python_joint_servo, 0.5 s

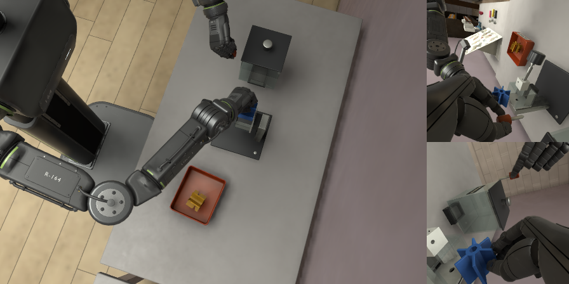R joints 74 13 -90 79 65 -33 -28, 585 117 236, 52 10 -85, -2 99 10, 0, tips 12 33 104, 20 45 105, 5 45 105, -9 35 47, -18 35 43. L joints 101 77 -119 119 101 -22 -76, 496 244 274, 64 -1 -77, 1 100 0, 4, tips 13 -27 105, 13 -49 106, 5 -38 54, -8 -35 48, -18 -34 44. Torso joints 844. Base. Camera 601 -261 1251, -8 24 -97, 95 30 0
right.servo_j([1.296, 0.234, -1.562, 1.387, 1.130, -0.574, -0.482])
right.gripper.move(0.000)
right.move_thumb(0.012, 0.033, 0.104)
right.move_index(0.020, 0.045, 0.105)
right.move_middle(0.005, 0.045, 0.105)
right.move_ring(-0.009, 0.035, 0.047)
right.move_little(-0.018, 0.035, 0.043)
left.servo_j([1.762, 1.346, -2.074, 2.069, 1.759, -0.380, -1.320])
left.gripper.move(0.004)
left.move_thumb(0.013, -0.027, 0.105)
left.move_index(0.013, -0.049, 0.106)
left.move_middle(0.005, -0.038, 0.054)
left.move_ring(-0.008, -0.035, 0.048)
left.move_little(-0.018, -0.034, 0.044)
torso.move(0.844)
base.move(0.000, 0.000, 0.000)

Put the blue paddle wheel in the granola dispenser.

right.servo_j([1.239, 0.226, -1.580, 1.353, 1.079, -0.520, -0.487])
right.move_thumb(0.015, 0.050, 0.097)
right.move_index(0.018, 0.037, 0.102)
right.move_middle(0.004, 0.037, 0.101)
left.gripper.move(0.000)
left.move_thumb(0.013, -0.037, 0.102)
left.move_index(0.014, -0.040, 0.103)
